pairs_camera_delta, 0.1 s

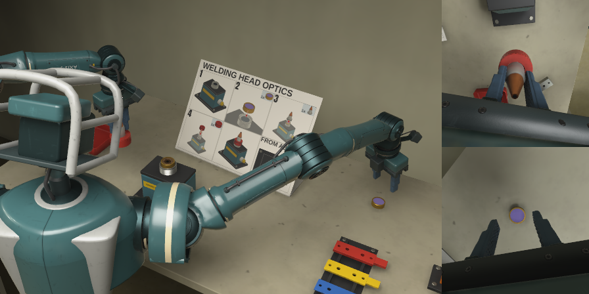R 459 94 1426, 19 70 69, 52 52 -68, 54. L -282 -54 1421, -1 80 60, -73 40 -55, 29. Base. Camera 999, 2 -81 -59

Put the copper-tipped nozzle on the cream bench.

R: position x=+0 y=+0 z=+0 | L: position x=-36 y=+17 z=+37 rotation rx=+0.1 ry=-5.9 rz=-3.7 grip=-29 | base forward=+0 left=+0 turn_left=+0.0
